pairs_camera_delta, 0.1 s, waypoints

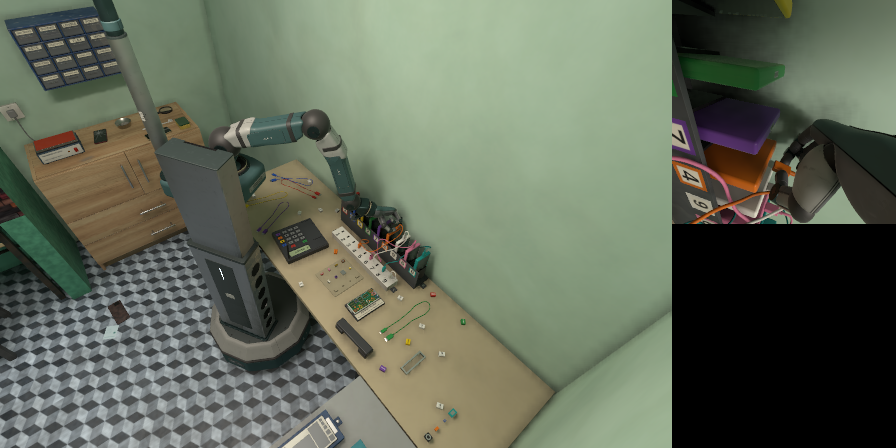R 258 26 1455, 56 83 0, 77 -52 38, 1, tips 17 34 106, 19 54 107, 6 45 63. Base. Camera 1249, 1 -69 -73

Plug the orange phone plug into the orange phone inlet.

position x=-4 y=+0 z=+2 rotation rx=-0.1 ry=+0.3 rz=+0.4 grip=-1 thumb thumb_x=+2 thumb_y=+13 thumb_z=-9 index index_x=+3 index_y=-15 index_z=-10 middle middle_x=+0 middle_y=-1 middle_z=+0 | base forward=+0 left=+0 turn_left=+0.0
